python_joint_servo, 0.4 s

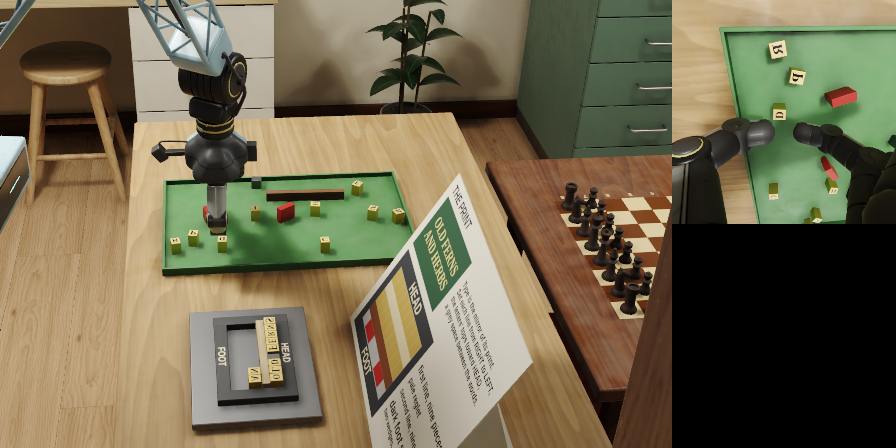R joints 15 35 49 131 -46 31 -26, 484 228 67, 0 7 -100, -9 99 7, 18, tips 0 -22 158, 30 124 157, 0 20 160, -30 125 157. Torso joints 514. Camera 698 -1245 1030, -1 84 -55, 100 3 3
arm.servo_j([0.265, 0.603, 0.847, 2.295, -0.807, 0.533, -0.457])
arm.gripper.move(0.018)
arm.move_thumb(0.000, -0.022, 0.158)
arm.move_index(0.030, 0.124, 0.157)
arm.move_middle(0.000, 0.020, 0.160)
arm.move_ring(-0.030, 0.125, 0.157)
torso.move(0.514)

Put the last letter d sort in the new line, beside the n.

arm.servo_j([0.205, 0.641, 0.765, 2.292, -0.869, 0.483, -0.403])
arm.move_thumb(0.000, -0.021, 0.158)
arm.move_middle(0.000, 0.019, 0.160)
arm.move_ring(-0.030, 0.124, 0.157)
